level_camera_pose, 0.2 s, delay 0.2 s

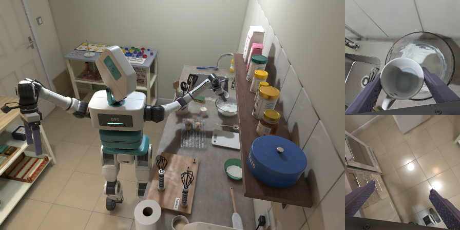R -598 784 747, -1 94 -34, -68 25 69, 128. L 455 1020 1596, 49 79 37, 21 31 -93, 87. Base. Camera 1193, 2 61 79, 100 -4 0
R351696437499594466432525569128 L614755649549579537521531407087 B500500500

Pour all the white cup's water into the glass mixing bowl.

L614758651536577552514551415074
